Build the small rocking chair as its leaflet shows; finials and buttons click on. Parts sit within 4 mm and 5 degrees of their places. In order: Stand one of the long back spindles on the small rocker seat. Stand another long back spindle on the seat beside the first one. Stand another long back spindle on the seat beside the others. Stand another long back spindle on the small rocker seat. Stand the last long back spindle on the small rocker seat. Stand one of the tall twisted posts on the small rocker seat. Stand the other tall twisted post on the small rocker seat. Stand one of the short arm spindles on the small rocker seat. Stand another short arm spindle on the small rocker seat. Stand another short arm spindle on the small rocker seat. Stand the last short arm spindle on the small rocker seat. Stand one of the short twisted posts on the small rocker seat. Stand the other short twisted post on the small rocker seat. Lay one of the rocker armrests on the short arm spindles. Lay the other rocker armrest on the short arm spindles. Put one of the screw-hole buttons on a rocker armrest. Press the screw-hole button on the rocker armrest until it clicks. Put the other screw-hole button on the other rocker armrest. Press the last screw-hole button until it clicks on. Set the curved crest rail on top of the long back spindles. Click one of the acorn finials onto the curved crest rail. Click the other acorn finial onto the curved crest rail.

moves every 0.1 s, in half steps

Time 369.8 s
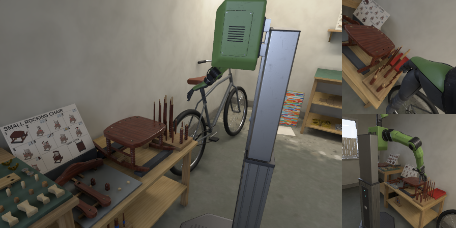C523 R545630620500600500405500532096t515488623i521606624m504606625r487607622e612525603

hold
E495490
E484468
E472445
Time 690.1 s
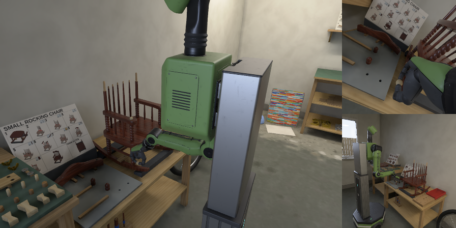C523 R460682509498600497420500560007t517530607i519558608m507544565r490542558e548627467

R557416544498528499500
R545420560498534496500
R531424574501536496500
R520430582502538497500
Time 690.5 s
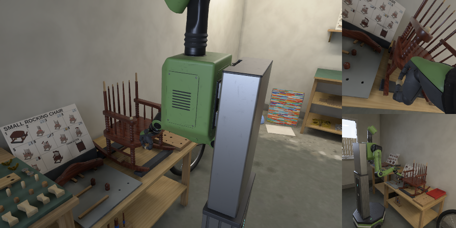C523 R471663523499600497439502579006t517530607i519558608m507544565r490542558e557623481

R513436584504540495500
R509442583504540495500
R508444582505538496500
R507448579505538496500
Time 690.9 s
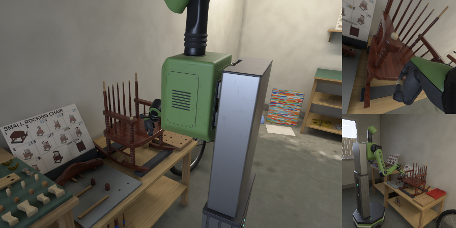C523 R472651540501600500464501593007t517530607i519558608m507544565r490542558e552619496

R508448577505538496500
R508448577505538496500
R510450576504538498500
R510450576504540498500
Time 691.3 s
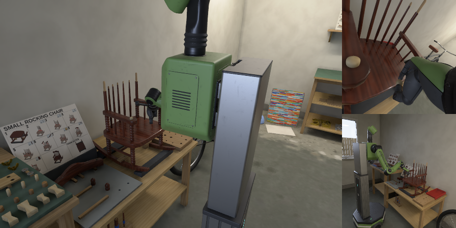C523 R474642554503600502489498599007t517530607i519558608m507544565r490542558e545614508

R512448575504538498500
R514448577504538498500
R515448575503538500500
R517448576503538502500
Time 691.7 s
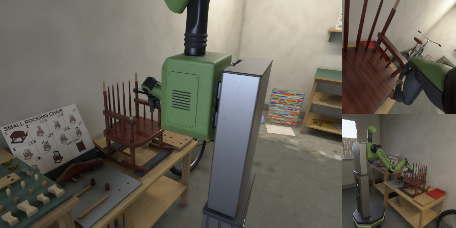C523 R476631570504600503518497598007t517530607i519558608m507544565r490542558e536607519

R520450576503538502500
R524452577500538503500
R525456575500538503500
R528470572499538504500
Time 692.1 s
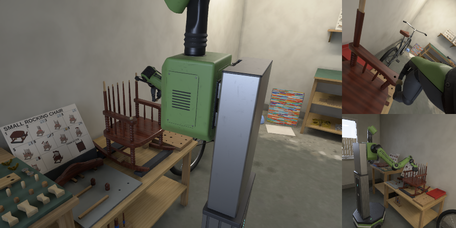C523 R481620589502600502548497587006t517530607i519558608m507544565r490542558e528598527

R529488563496536505500
R523516543498522503500
R513538523499510502500
R505532506
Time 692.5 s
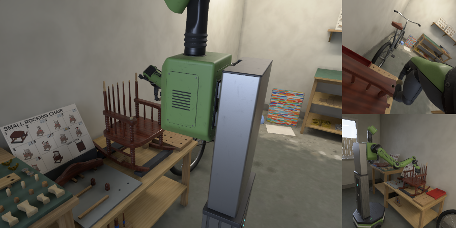C523 R485624597500600499561501579007t517530607i519558608m507544565r490542558e525594530

hold
R501500498
hold
R500502500
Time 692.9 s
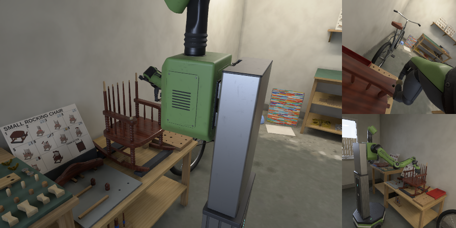C523 R485625597500600500561500579007t517530607i519558608m507544565r490542558e525595530

R500514500502498501500
R501526498
R501526498500498500500
R501518498
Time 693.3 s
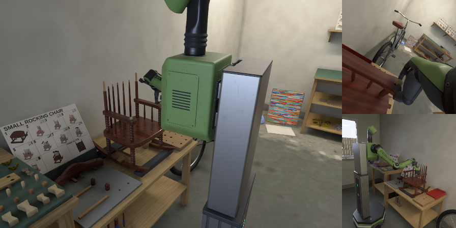C523 R485629597500600500560500580007t517530607i519558608m507544565r490542558e526596529

R500514500500498500500
R500512500500498500500
R500510500
R498508499
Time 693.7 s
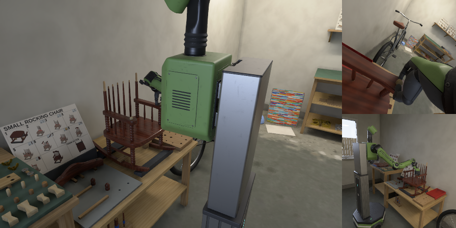C523 R485631597500600500559500581006t517530606i519558608m507544565r490542558e526597529

hold
hold
R501504498
hold
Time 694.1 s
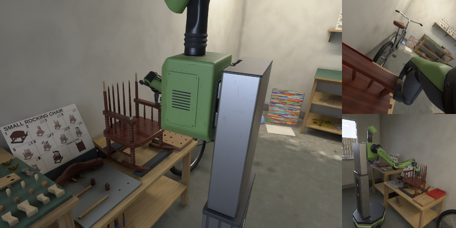C523 R485632597500600500559500581006t517530606i519558608m507544565r490542558e526597528

Rt501501500i501495497m500500499r500501499
R502498501
R503494502
R500492503500502500500
